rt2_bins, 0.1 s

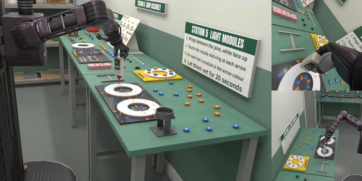R 480 70 926, 0 0 -100, 64 77 0, 30, tips 13 17 104, 20 59 105, 5 60 105, -9 36 47, -18 35 43. Base. Camera 311 -1410 1303, 16 93 -34, 99 -16 4

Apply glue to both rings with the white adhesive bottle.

0 126 127 130 128 128 128 206 128 128 128 128 128 128 128 128 128 128 128 128 128 128 128 128 128 128
